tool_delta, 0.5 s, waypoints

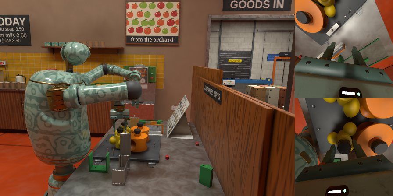R -158 407 1225, 1 100 0, 99 -1 16, 53. L -85 316 1512, 0 100 0, -50 0 87, 53. Base. Camera 1418, 0 17 99, 100 -2 0

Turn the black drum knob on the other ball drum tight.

R500501499500500375500 L500500500 B500500500
